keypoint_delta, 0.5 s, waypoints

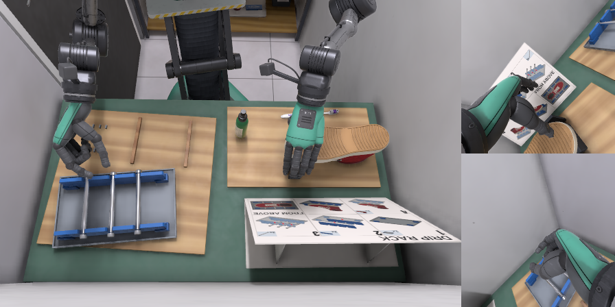R -263 627 209, 53 55 -65, -82 13 -56, 13, tips 15 27 125, 15 67 125, 6 43 74, -10 40 66, -21 39 60. L 166 695 279, 8 99 -10, 24 8 97, 96, tips 15 11 124, 21 -104 125, 4 -104 126, -12 -104 122, -28 -103 103. Base. Camera 911, 2 93 36, 100 -3 0

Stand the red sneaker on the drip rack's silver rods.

R574407517575436592603446572t500500500i499500500m500500500r500500500l500500500 L692542565419498508508502504t500500500i500500500m500500500r500500500l500499500 B500500500
